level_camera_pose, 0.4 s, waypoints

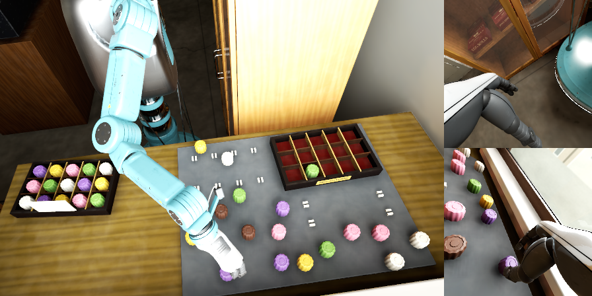R -28 747 181, 0 100 1, 66 0 -75, 27, tips 15 17 124, 15 76 125, 6 44 74. L -454 1149 1262, -32 94 -11, -89 -34 -30, 96, tips 15 12 123, 21 -106 124, 4 -106 125. Base. Camera 1642, -5 81 58, 100 6 0
R493687295500600501566500425027t500500500i500500500m500500500 L387787566468594489411466470096t500500500i500500500m500500500 B500500500

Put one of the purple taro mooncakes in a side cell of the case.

R491689293500600500565500424027t499500500m500500499
